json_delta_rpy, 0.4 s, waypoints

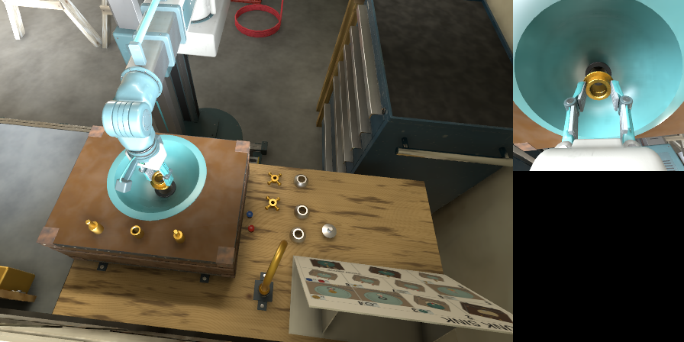R 93 -639 156, 0 -1 -100, -98 17 0, 40. Camera 362 -970 823, -3 49 -87, 99 11 3

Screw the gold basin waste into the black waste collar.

{"arm": {"position": {"x": -0.1, "y": -2.8, "z": -18.8}, "rotation": {"roll": -0.1, "pitch": 0.1, "yaw": 0.1}, "grip": 0.00}}
